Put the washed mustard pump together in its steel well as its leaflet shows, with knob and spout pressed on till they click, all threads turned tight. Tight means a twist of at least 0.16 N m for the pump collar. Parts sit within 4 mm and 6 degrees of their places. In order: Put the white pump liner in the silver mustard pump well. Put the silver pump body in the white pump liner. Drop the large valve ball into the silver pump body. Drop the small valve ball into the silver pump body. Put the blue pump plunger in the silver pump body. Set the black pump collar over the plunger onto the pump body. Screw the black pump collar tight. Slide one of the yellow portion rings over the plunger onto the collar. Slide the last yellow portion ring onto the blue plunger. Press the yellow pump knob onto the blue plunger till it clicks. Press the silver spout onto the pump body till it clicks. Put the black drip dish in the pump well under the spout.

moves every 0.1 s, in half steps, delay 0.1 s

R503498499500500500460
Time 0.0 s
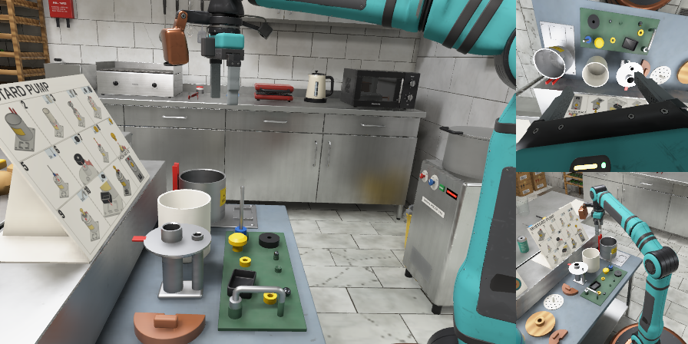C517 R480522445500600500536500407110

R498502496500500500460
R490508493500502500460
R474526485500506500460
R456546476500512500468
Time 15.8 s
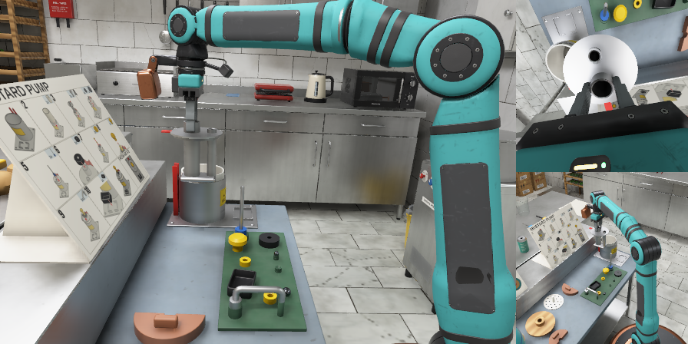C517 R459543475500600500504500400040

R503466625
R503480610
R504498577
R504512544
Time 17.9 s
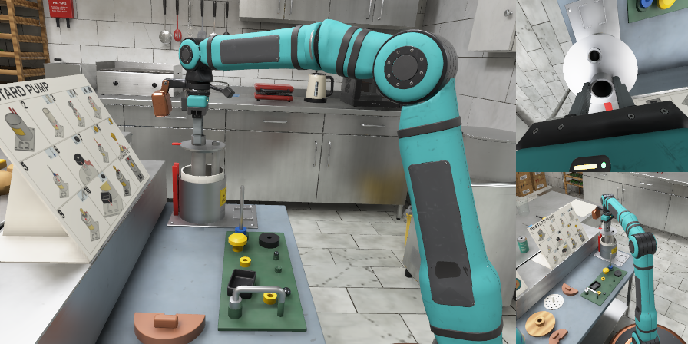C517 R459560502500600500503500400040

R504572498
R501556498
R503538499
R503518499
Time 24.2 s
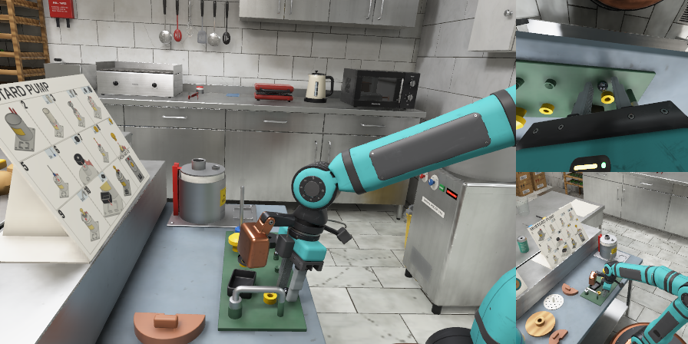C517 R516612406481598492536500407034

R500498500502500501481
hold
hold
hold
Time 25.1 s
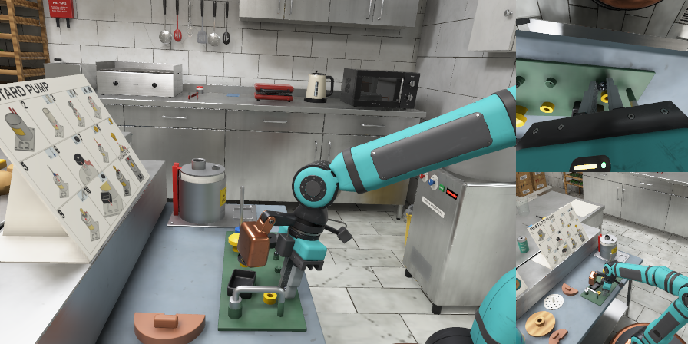C517 R516611406481598493536501407018

R492394519499504497500
R483384532501508496500
R473386552502510494500
R462396571502510494500
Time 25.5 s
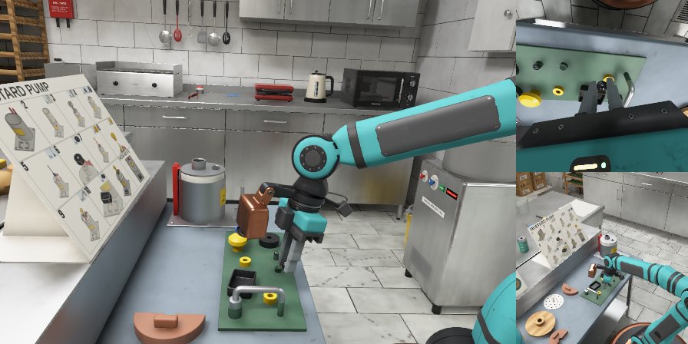C517 R515596408481598493535500406018

R451416588503510492500
R442434601503512492500
R437450609503512492500
R435462615502512494500
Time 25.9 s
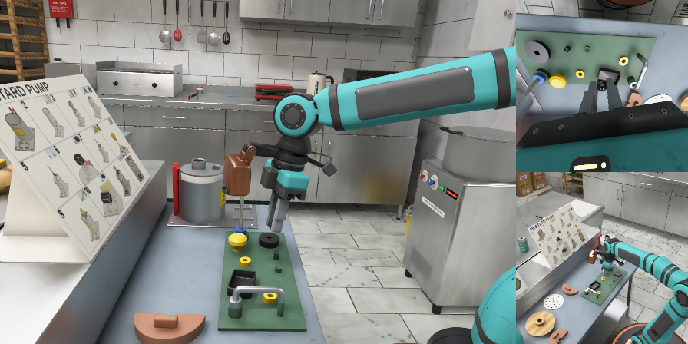C517 R507581421485599495529500404018

R436468618502512494500
R436470618503512495500
R435470615503512495500
R435470615503510495500
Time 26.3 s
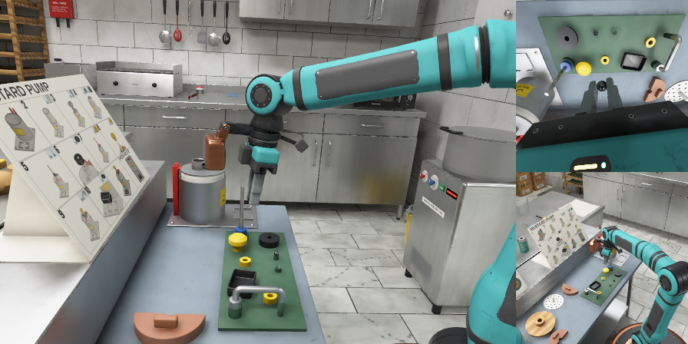C517 R496575440488599497522499403018

R435470615503510492500
R435470615503510492500
R435470615502512494500
R436470614502512494500
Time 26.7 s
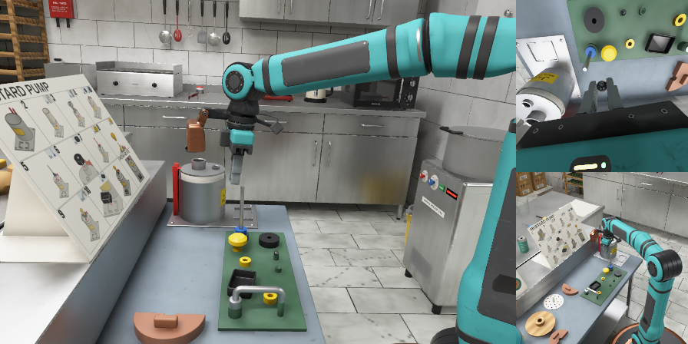C517 R485571459492600498517500401018

R436468614502512494500
R436470614502510494500
R435470615502510494500
R436470614502510494500
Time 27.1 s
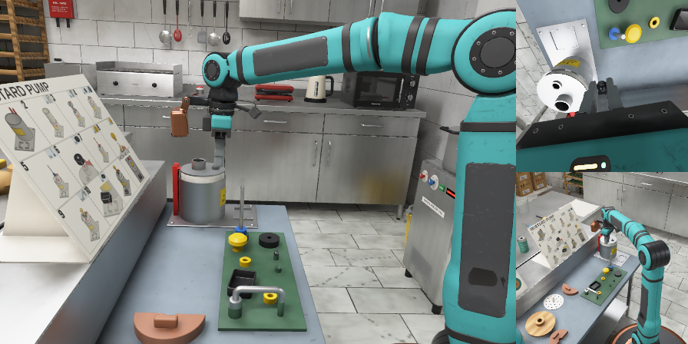C517 R474566477496600499510500401018

R439470606502510494500
R446474596502510494500
R460478574
R473484552
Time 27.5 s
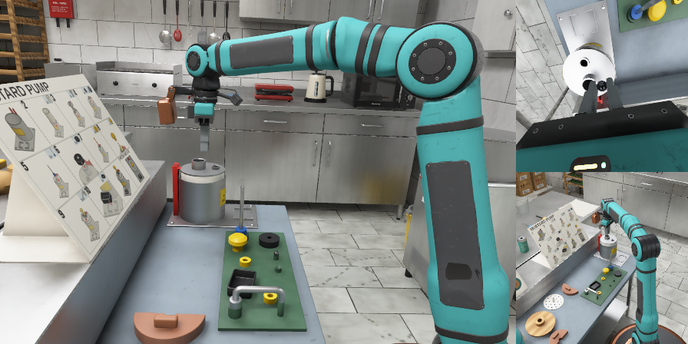C517 R464562495499600500504500400018

R487490527
R495494511
hold
hold
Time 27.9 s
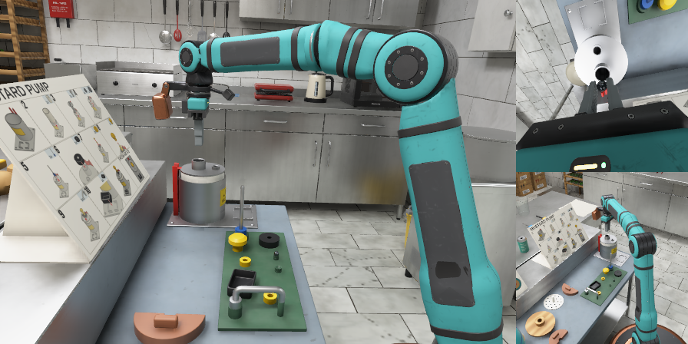C517 R460560502500600500503500400018

hold
hold
hold
R504494498
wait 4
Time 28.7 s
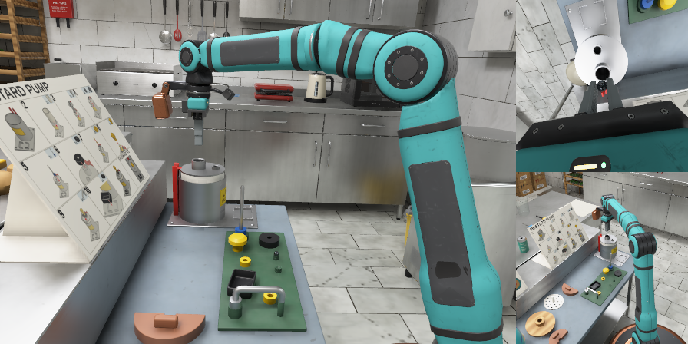C517 R460560502500600500503500400018

R501508498
R501520498
R502542497
R504554498
R504552498
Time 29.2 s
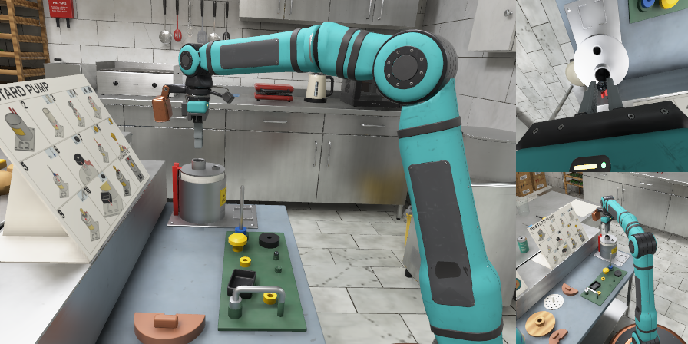C517 R460563502500600500503500400018

R504540498
hold
hold
R501500498
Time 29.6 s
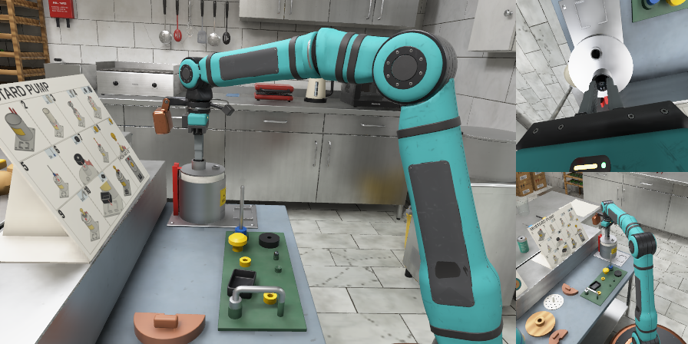C517 R460571501500600500503500400018

hold
hold
R503498499500500500511
hold
hold
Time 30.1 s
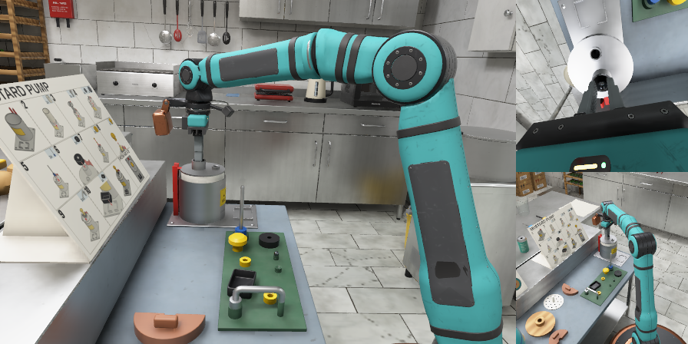C517 R460571501500600500503500400029

hold
R503490499
R503476499
R514468486502500501497
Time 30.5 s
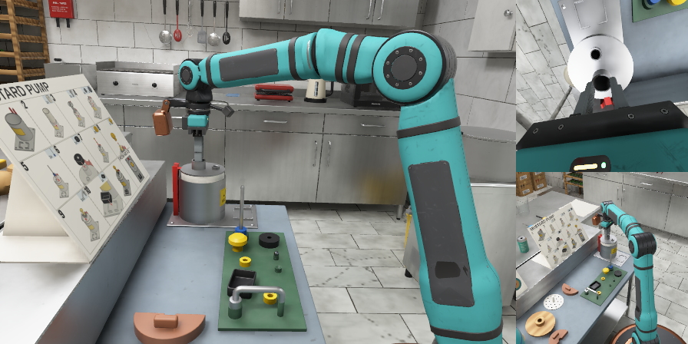C517 R460571501501600500503500400029

R537468460
R561474430
R580482409
R590488397
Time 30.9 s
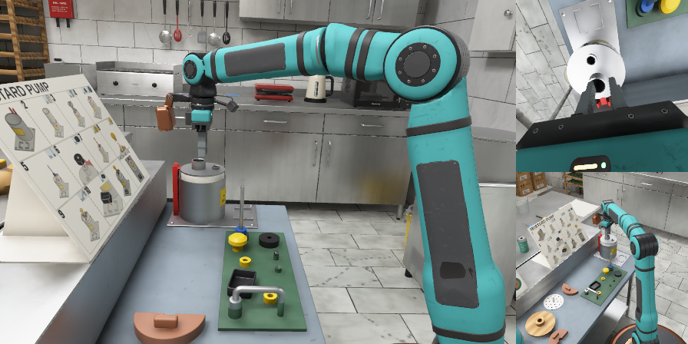C517 R464567497500600501503501400026

R595492393
R597494391
R599494391
R599494391
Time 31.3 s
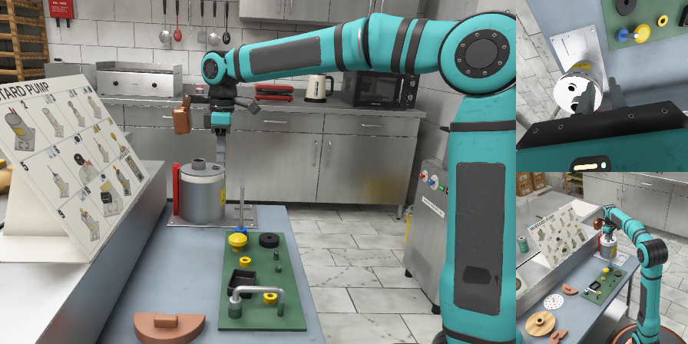C517 R479566480500600501503501400026

R599496391
R598502390
R597512391
R593532396
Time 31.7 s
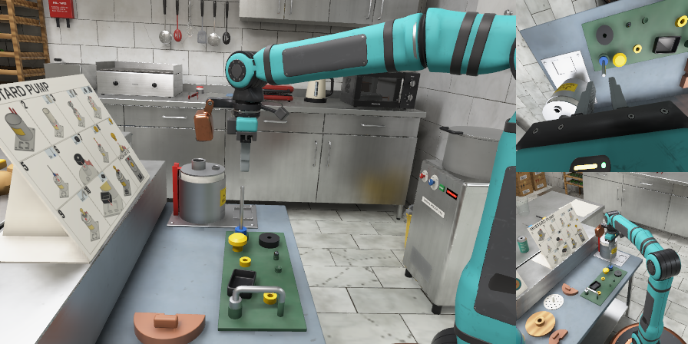C517 R495565462500600501503501400026

R586556404
R573582419
R558604435
R540618455
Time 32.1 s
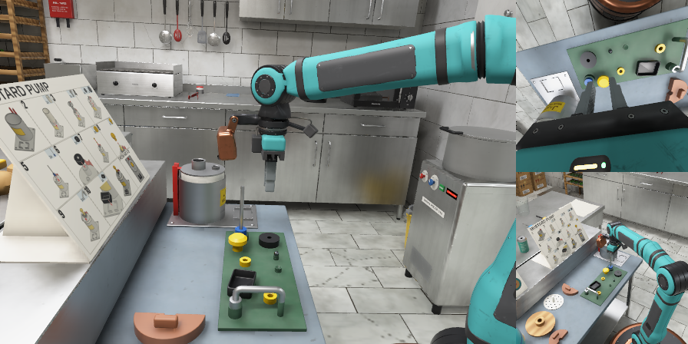C517 R509573446500600501503501400026

R525622473497500501500
R514606486
R508580496
R504550498
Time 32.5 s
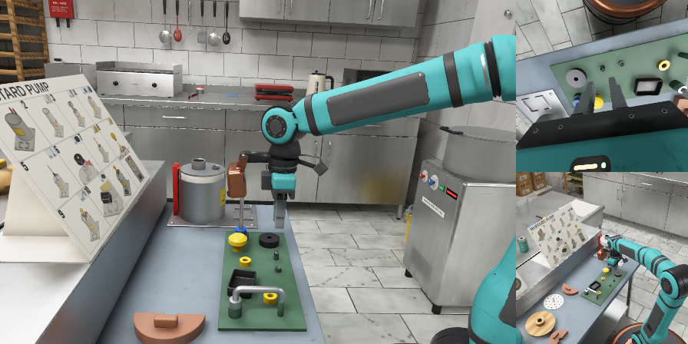C517 R514593440500600500503500400026

hold
R503510499
hold
hold
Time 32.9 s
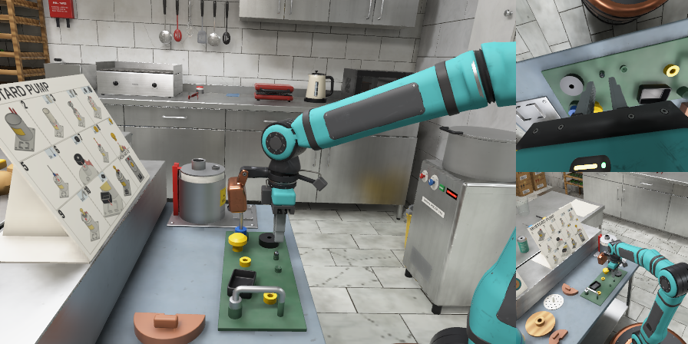C517 R514599440500600500503500400026

hold
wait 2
R500510500
R500524500
R500542500
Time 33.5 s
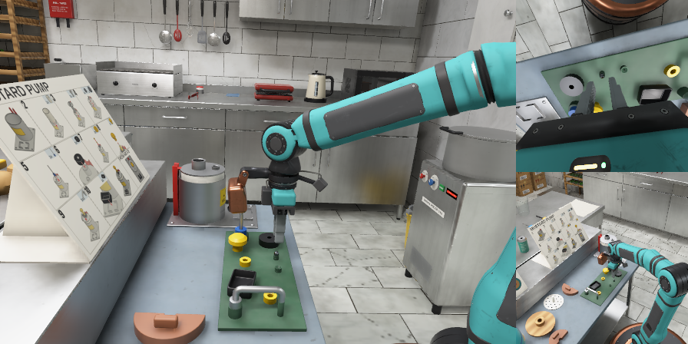C517 R514600440500600500503500400026

R500552500
R500550500
R501540498
hold
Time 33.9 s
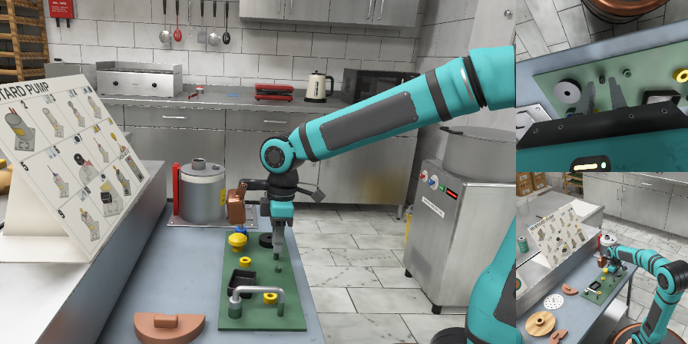C517 R514608440500600500503500400026

hold
R503502499
hold
hold
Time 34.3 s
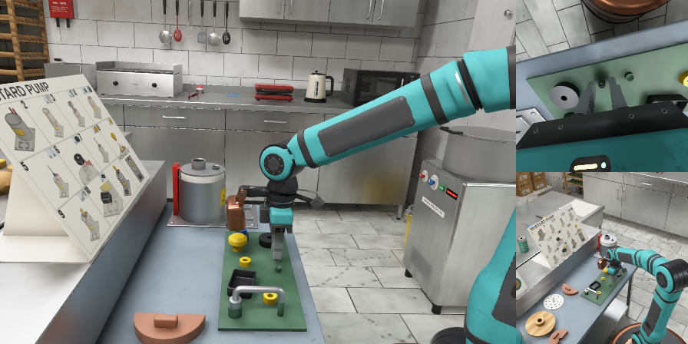C517 R514611440500600500503500400026

hold
hold
R500498500500500500484
hold
hold
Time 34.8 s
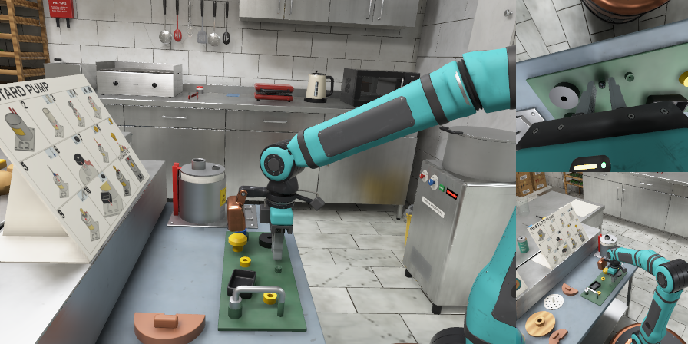C517 R514611440500600500503500400013

R503498499500500500497
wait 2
R503496499
R503486499
R500472500
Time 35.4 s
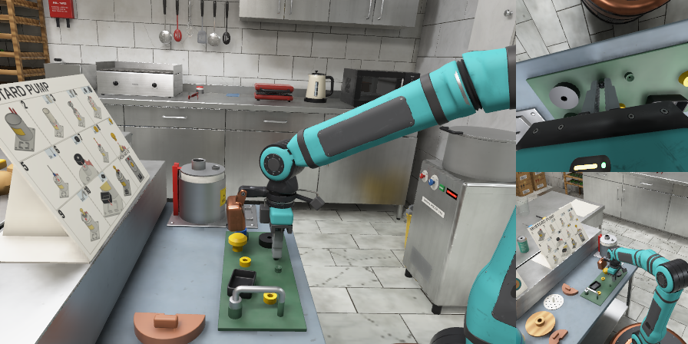C517 R514611440500600500503500400011

R500444500
R499416502
R496392509
R489378519
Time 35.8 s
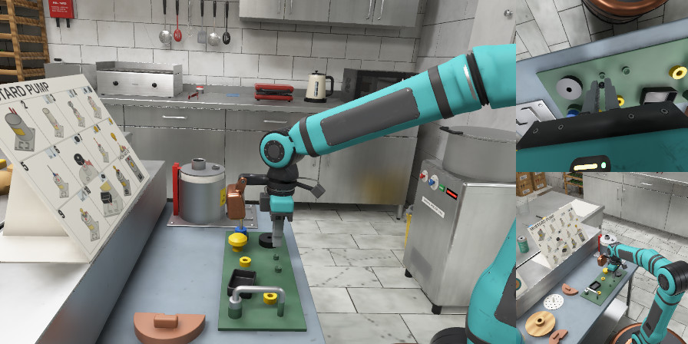C517 R513601441500600500503500400011

R478376536
R467382550
R454398568
R444414583
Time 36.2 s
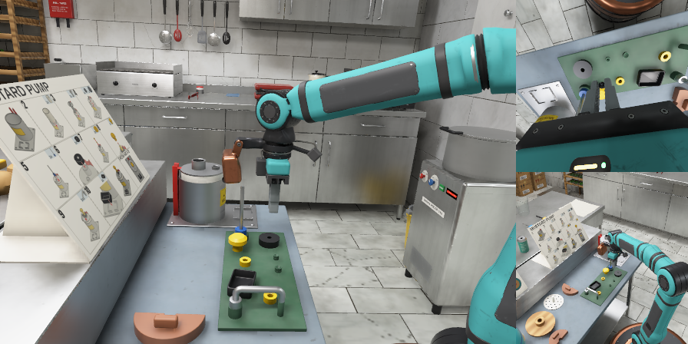C517 R509582446500600500503500400011

R437434598
R433452604
R429466609
R428474611
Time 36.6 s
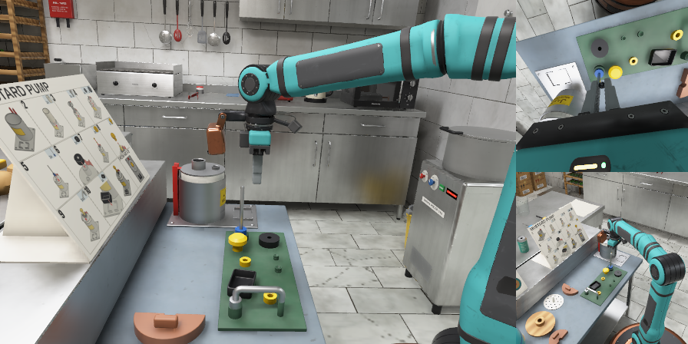C517 R499571462500600499503499400011

R427478613
R427480613
R426482611
R427482610
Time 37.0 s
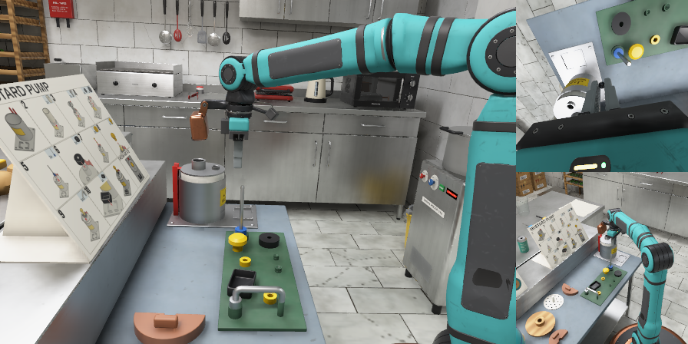C517 R486568480500600499503499400011

R433482604
R439484594
R454486573
R468490551
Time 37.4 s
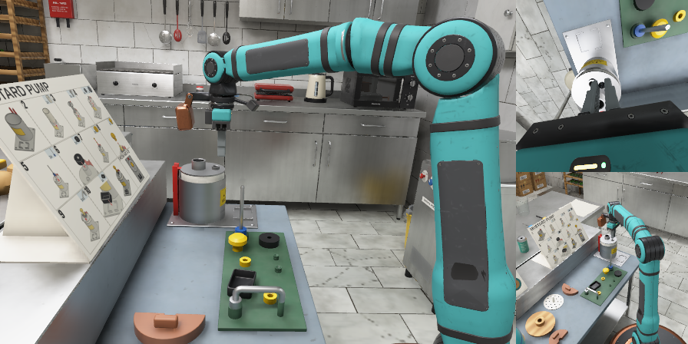C517 R475566497500600499503499400011

R484492528
hold
hold
R501496498502500501500
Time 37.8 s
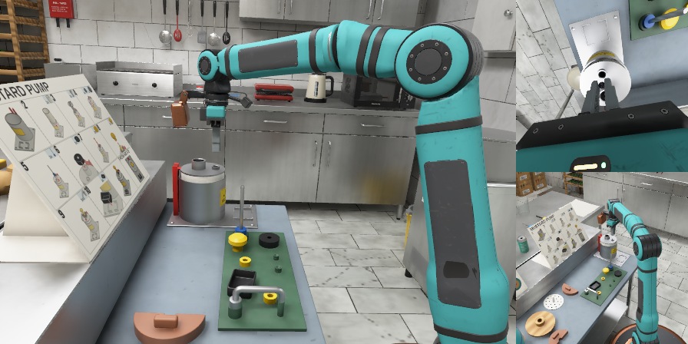C517 R472565502500600499503499400011

hold
hold
R503508499
R503520499
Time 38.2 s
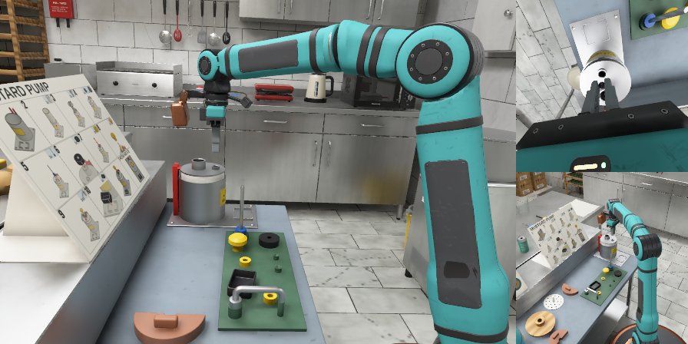C517 R472565502500600500503500400011

R503538499
R501550498
R502548497
R501538498
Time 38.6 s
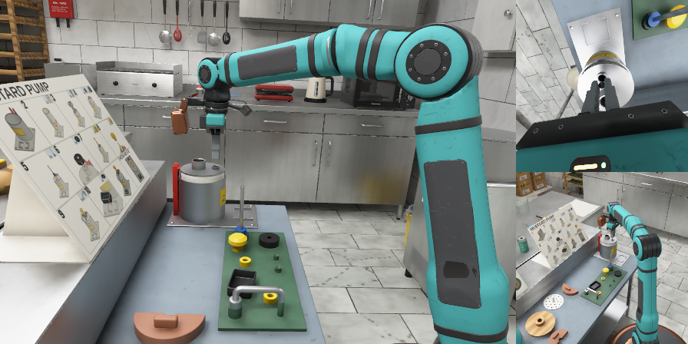C517 R472571502500600500503500400011

R504522498
R503508499
hold
hold
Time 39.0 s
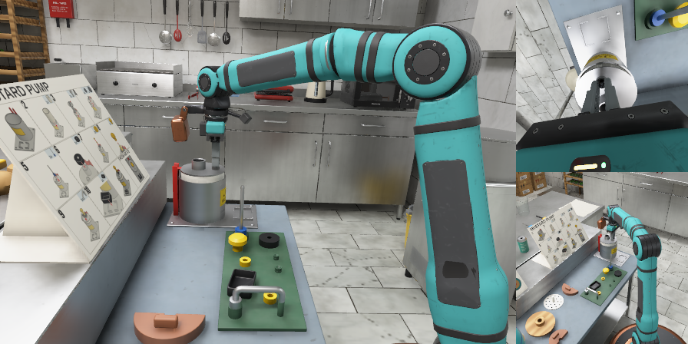C517 R472575502500600500503500400011

R503498499500500500511
hold
hold
hold
R503494499
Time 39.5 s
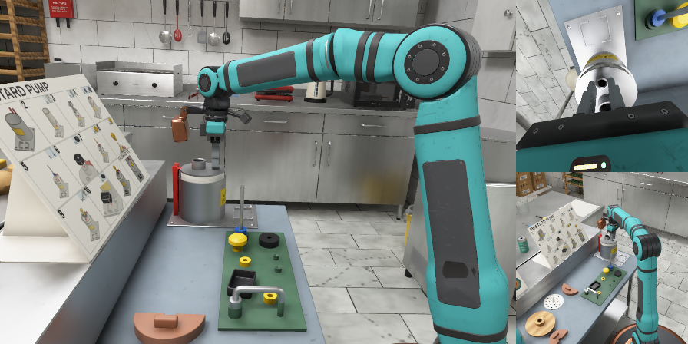C517 R472576502500600500503500400022

R501486498
R503476495500500500508
R512468479
R523464458
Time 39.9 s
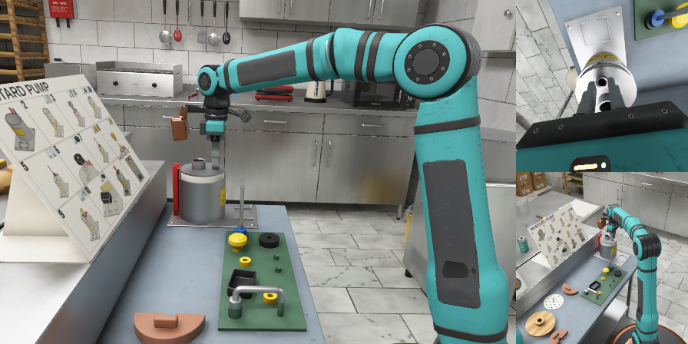C517 R472574502500600500503500400030

R539470430
R549476408
R557484394
R560486389
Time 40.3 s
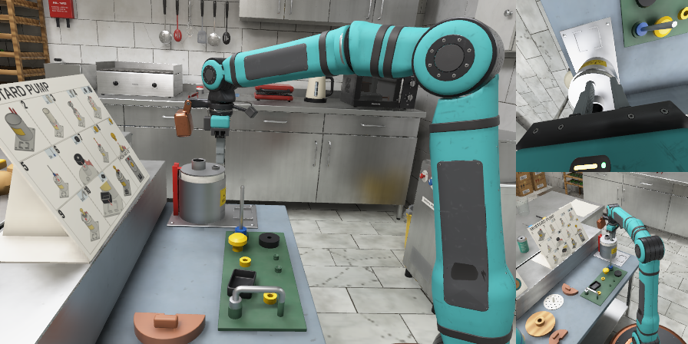C517 R477570493500600500503500400030

R561488387
R560490389
R553498399
R546508417
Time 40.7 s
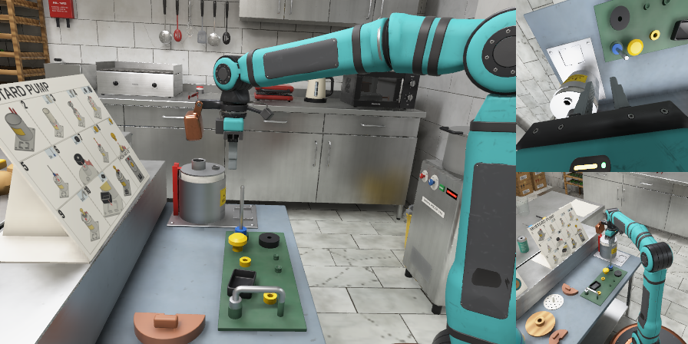C517 R486568474500600500503500400030

R529518445
R517524471
hold
hold
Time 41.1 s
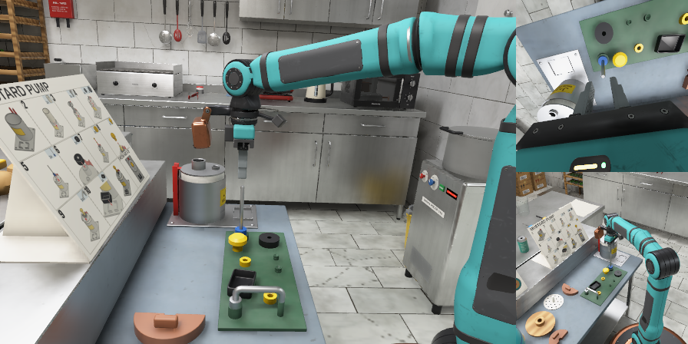C517 R491570464500600500503500400030

R503500499
hold
hold
hold
R503506499
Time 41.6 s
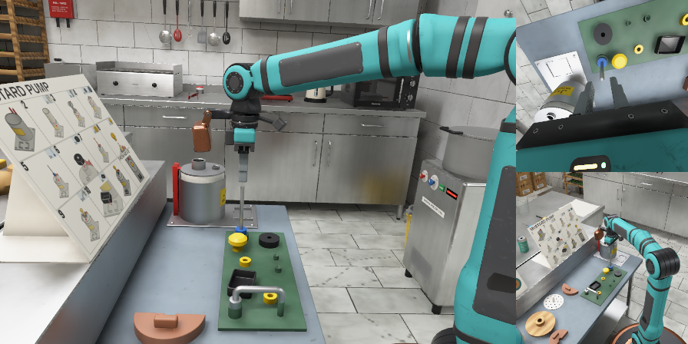C517 R492572464500600500503500400030

R503516499
R503532499
R503544499
R503550499
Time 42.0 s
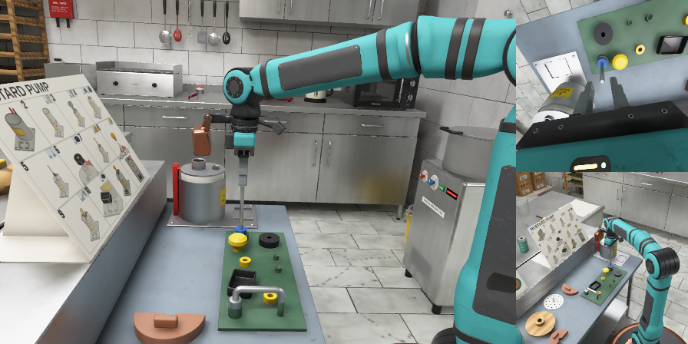C517 R492575464500600500503500400030

R501546498
R502536497
R502526497
R503514499
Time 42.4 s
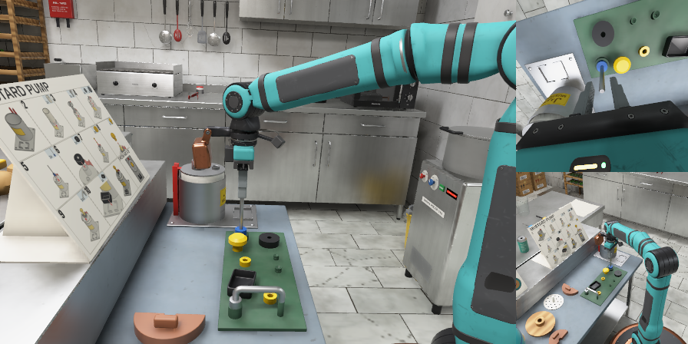C517 R492583464500600500503500400030

hold
hold
hold
hold
R503498499500500500470
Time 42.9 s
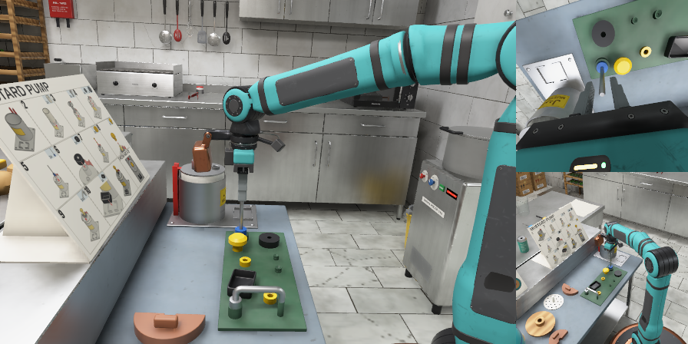C517 R492584464500600500503500400030

hold
hold
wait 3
R501492498
R501480498
